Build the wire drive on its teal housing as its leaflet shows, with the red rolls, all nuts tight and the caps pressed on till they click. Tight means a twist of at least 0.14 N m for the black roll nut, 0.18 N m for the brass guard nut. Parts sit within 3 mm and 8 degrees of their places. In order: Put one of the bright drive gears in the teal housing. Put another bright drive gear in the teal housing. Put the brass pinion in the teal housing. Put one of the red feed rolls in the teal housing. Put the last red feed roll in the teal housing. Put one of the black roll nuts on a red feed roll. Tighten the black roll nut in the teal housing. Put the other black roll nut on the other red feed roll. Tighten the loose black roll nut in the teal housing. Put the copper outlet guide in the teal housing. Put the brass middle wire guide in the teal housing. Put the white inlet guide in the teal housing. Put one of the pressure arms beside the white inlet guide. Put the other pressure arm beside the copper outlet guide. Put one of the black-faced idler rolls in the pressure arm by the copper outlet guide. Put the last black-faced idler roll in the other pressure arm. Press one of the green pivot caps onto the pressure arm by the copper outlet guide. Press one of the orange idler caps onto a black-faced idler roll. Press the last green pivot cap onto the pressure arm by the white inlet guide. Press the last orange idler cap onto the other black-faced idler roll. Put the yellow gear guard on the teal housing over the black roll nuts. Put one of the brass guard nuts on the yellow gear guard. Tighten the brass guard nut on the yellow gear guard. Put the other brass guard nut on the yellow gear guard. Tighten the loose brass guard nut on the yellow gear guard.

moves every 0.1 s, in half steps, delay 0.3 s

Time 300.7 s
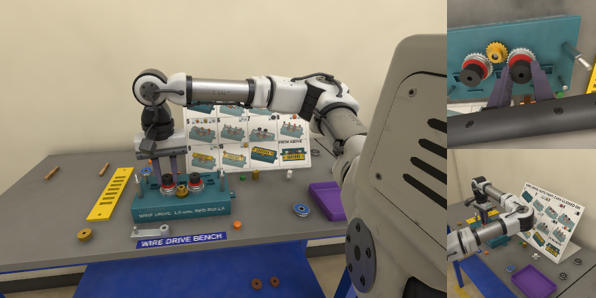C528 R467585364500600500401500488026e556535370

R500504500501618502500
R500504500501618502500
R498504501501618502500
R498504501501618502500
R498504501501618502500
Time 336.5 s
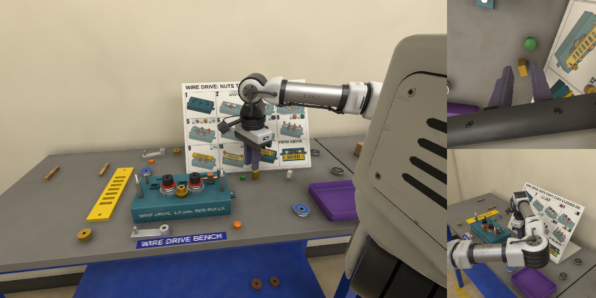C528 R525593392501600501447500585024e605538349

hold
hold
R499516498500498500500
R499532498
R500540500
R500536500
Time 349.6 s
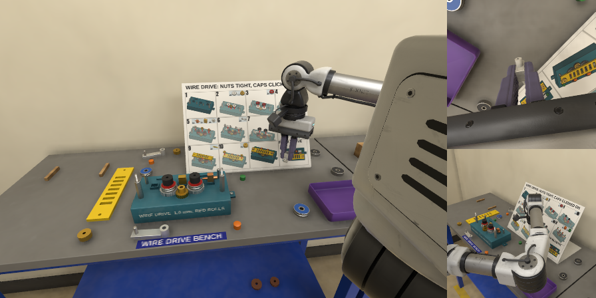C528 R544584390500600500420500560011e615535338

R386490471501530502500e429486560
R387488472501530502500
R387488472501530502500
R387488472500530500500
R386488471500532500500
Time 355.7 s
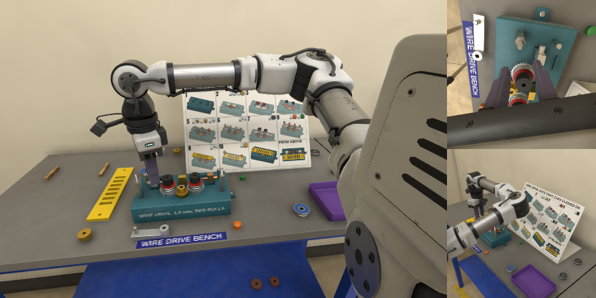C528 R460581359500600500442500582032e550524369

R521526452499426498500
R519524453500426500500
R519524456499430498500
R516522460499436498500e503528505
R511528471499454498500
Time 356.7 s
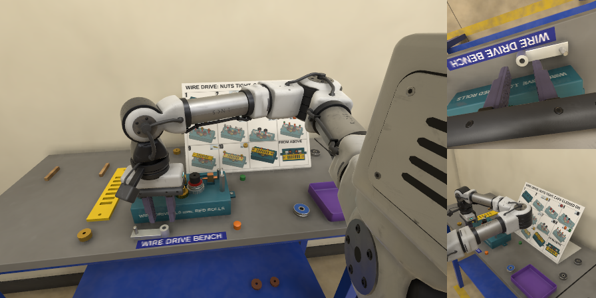C528 R468594340500600500400500494032e553535371

R498504501
R498516501
R497530499
R497538499
R498538501
R500524500
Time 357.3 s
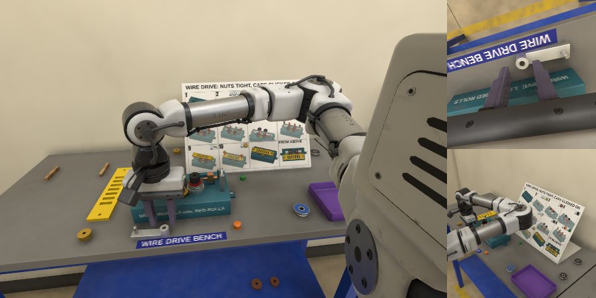C528 R468597340500600500400500494032e553537371

hold
R500500500
hold
R500500500502500499468
R500500500
R500500500500500500500
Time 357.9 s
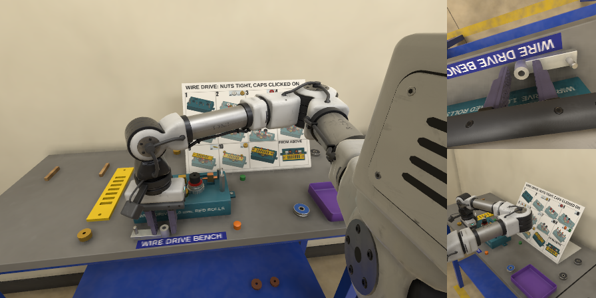C528 R468602340500600500400500494032e552539371

hold
hold
hold
hold
hold
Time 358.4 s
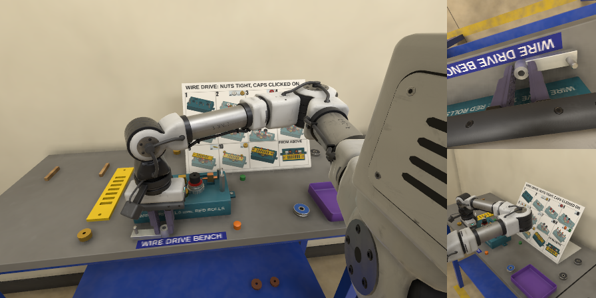C528 R468602340500600500400500494018e552539371

R500476500
R500450500
R500432500
R499434498
R500456500
R500482500
R500498500
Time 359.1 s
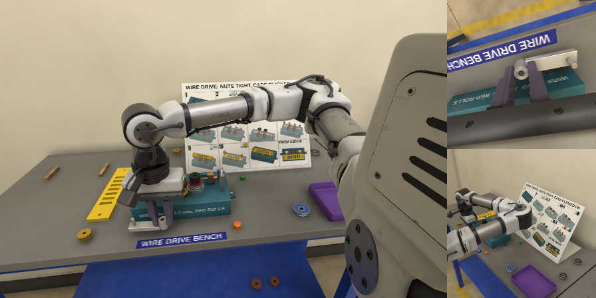C528 R468592340500600500400500494018e552533370

hold
hold
hold
R500478500
R500452500500502500500
R498420504500510500500
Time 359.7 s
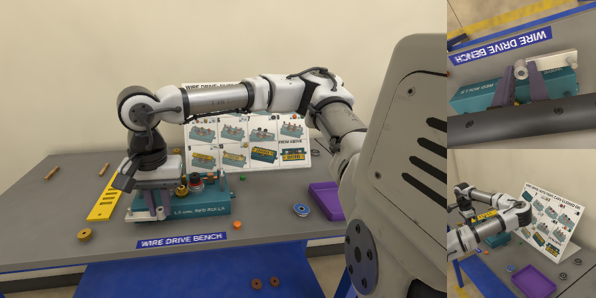C528 R468588340500600500400500494018e552532370

R496406508500522500500
R490422517500546500500
R485454524500568500500
R483482528500580500500
R484498530500582500500
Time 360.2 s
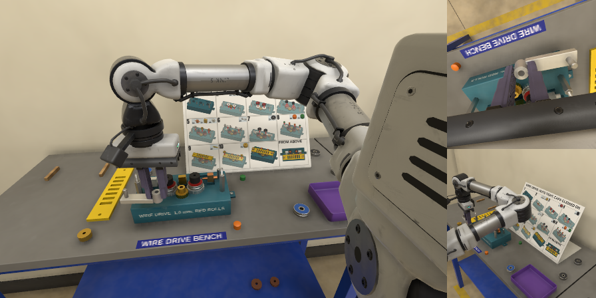C528 R467571342500600500400500505018e552522368

R484506530501582502500
R482508531501582502500
R481506530501582502500
R484506530501582502500e488502501
R484506530501582502500e490518507
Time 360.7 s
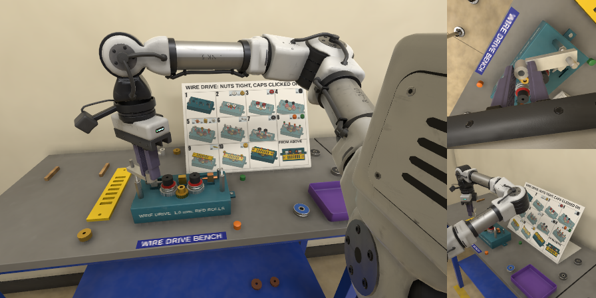C528 R463569349500600500428500569018e550515366

R484508530501582502500e488510503
R484506530500582500500e486492497
R483504528500582500500
R483506528501580502500e485506503
R484506530503580501500e486518507
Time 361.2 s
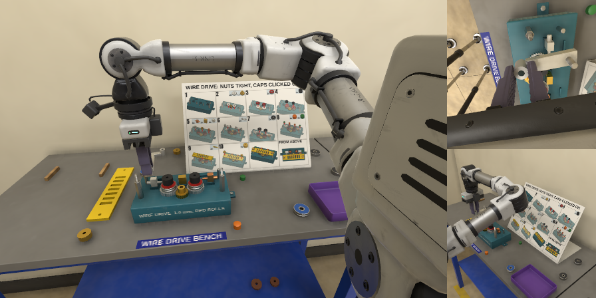C528 R459571357500600500493500600018e548515366

R484508530500582500500
R484506530500582500500
R484506530501582502500
R483504528503582501500e483502500
R483506528501580502500e482518505
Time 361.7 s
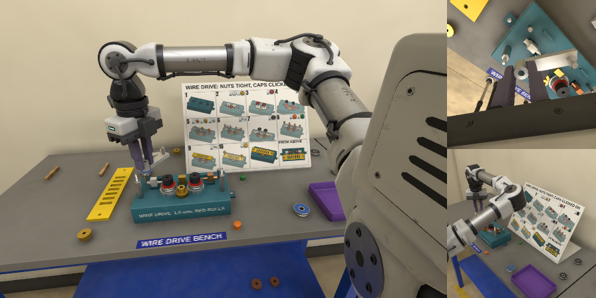C528 R454572364500600499561500579018e544516366

R485508527500574500500e483516504
R490516521500556500500
R493522512500534500500
R497518507501516502500
hold
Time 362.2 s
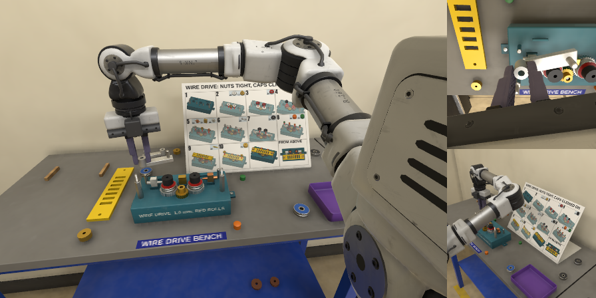C528 R450574372500600500598500522018e540517367

hold
hold
R501512497499502498500
R501522497
R501526497
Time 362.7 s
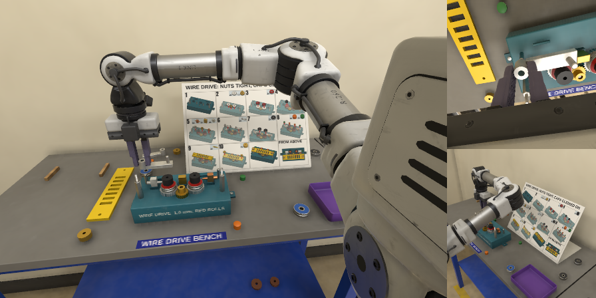C528 R450577373499600500599501512018e540518367

R500522500
R500518500
R500514500
hold
hold
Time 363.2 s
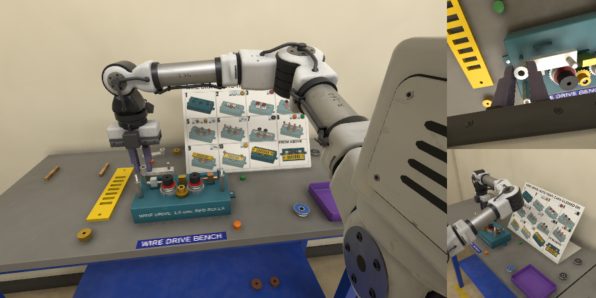C528 R450583372500600500599500511018e540521368

hold
R500512500
R500526500
R500534500
R500528500
R500516500
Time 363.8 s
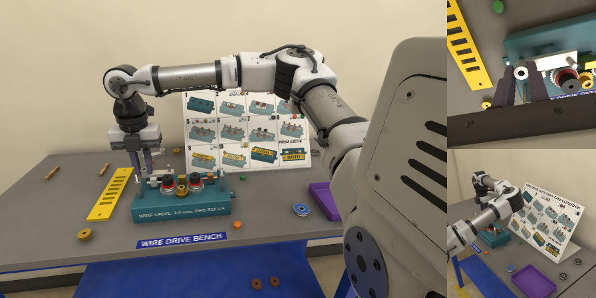C528 R450585372500600500599500511018e539522368

R500506500
hold
hold
R500502500500500500514
R500502500500500500507
hold
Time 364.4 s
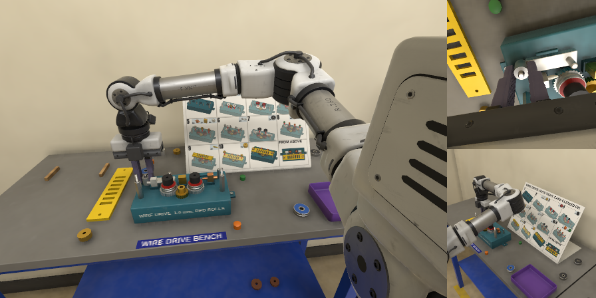C528 R450590372500600500599500511018e539524369

hold
hold
hold
hold
hold
hold
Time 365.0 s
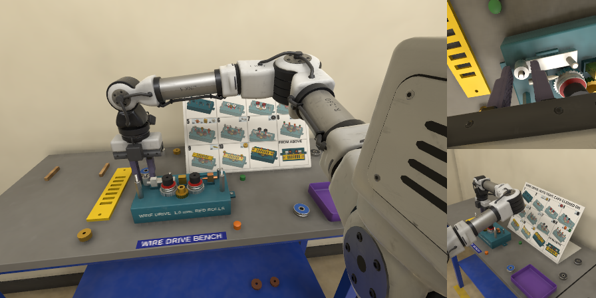C528 R450590372500600500599500511025e539524369

hold
R500480500
R501460504500494500507
R498454518499470498500
R496464534496446498500
R494484545493432497500
R495500549493426497500
R496510551495422496500
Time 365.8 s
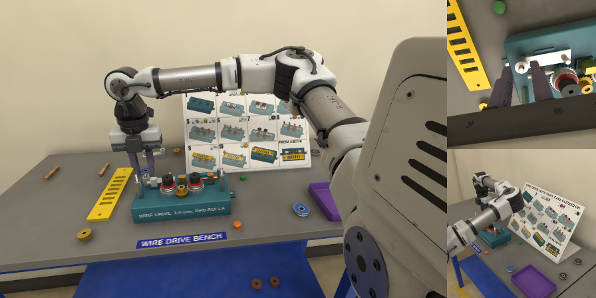C528 R450583375501600499597499524025e539522368

R497512553497422495500
R497512553497422495500
R497510553497422495500
R497510553498420494500
R497510553500420493500
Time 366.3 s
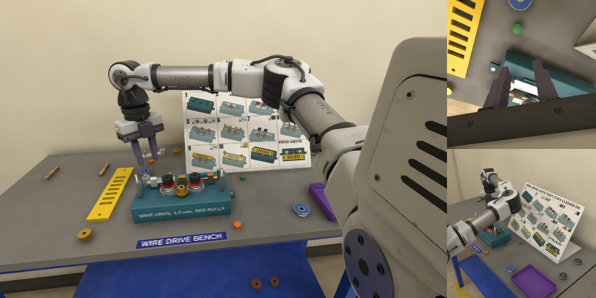C528 R449583388506600496562500579032e532527369

R496512555500422493500
R496512555500422493500
R496510555503422493500
R495510557503422493500
R495510557504422495500
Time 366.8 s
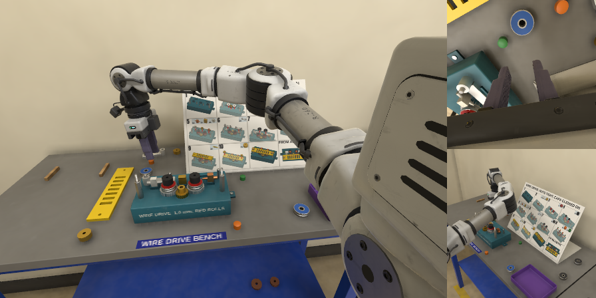C528 R448586401513599500497500600032e523531368

R494510555504422495500
R494510555506420494500
R492510556506420494500
R490510557507422496500
R492510556506422498500
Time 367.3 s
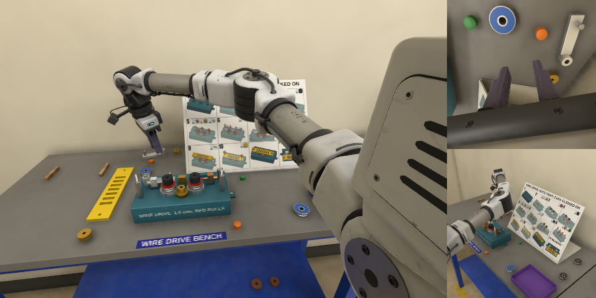C528 R447589416514598512433500575032e518532366

R493510553506424498500
R493510551506430498500
R491508540506444498500
R495506528504460499500
R497502514503478501500
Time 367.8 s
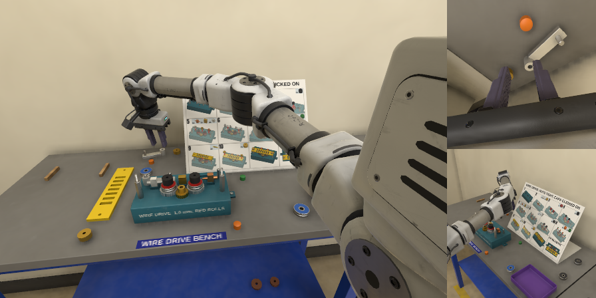C528 R445592430504597523401500515032e518535367

hold
hold
hold
hold
R501510502
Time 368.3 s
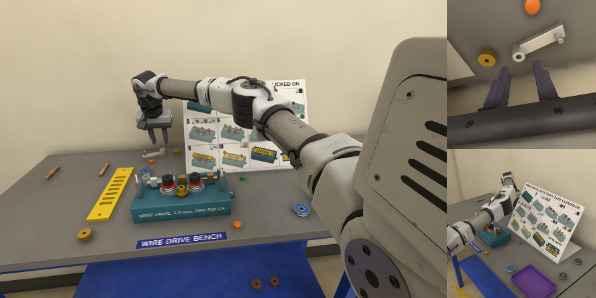C528 R444593435498597526400500490032e518536367

R505522504
R505532504
R501534502
R499532498
R499528498
R501518502
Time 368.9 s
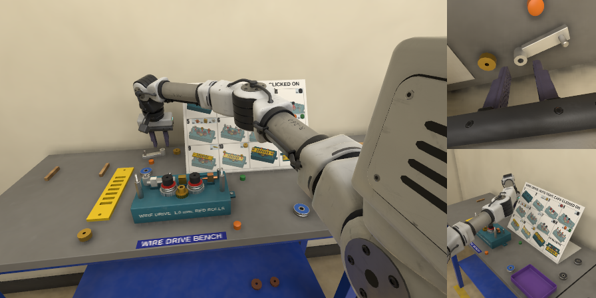C528 R444598435498597526400500491032e519539367

hold
hold
hold
R500498500500500500468
hold
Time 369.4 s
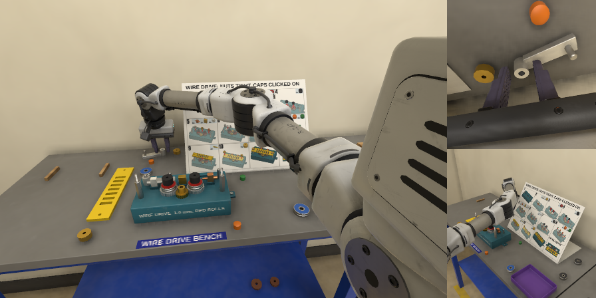C528 R444603435498597526400500491032e519541368

hold
hold
hold
hold
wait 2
R500476500
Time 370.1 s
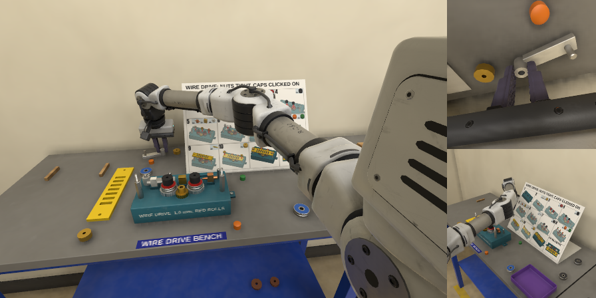C528 R444602435498597526400500491018e519541368

R500452500
R499430498
R501432497
R499454498
hold
hold
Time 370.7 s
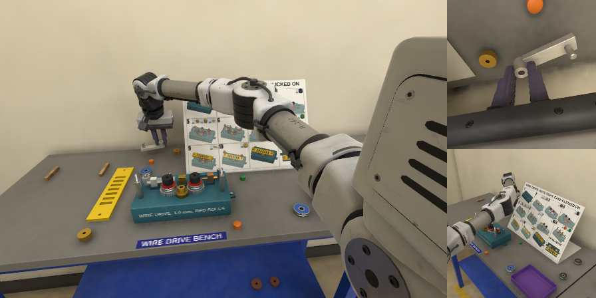C528 R444591435498597526400500491018e519535367

hold
R502480496
R507462488
R521452464500502500500
R535456438500504500500
